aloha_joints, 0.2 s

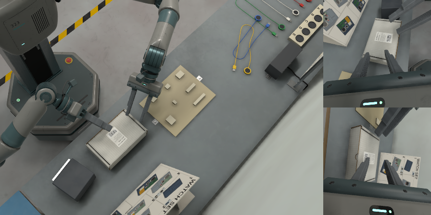R joints 61 34 -56 135 -150 88 -21, 631 -68 121, 78 34 -52, 56 -2 83, 50. L joints 85 40 -78 102 -87 58 -9, 672 52 104, 24 -62 -74, -93 -36 0, 50. Torso joints 609. Base. Camera 1005 -297 1395, -20 32 -93, 72 69 8
[1.483, 0.695, -1.357, 1.783, -1.510, 1.012, -0.149, 0.39, 1.059, 0.596, -0.981, 2.355, -2.611, 1.531, -0.368, 0.39, 0.609, 0.000, 0.000, 0.000]

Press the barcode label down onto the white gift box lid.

[1.538, 0.776, -1.335, 1.903, -1.526, 1.039, -0.009, 0.39, 1.079, 0.708, -0.848, 2.381, -2.421, 1.537, -0.293, 0.39, 0.610, 0.000, 0.000, 0.000]
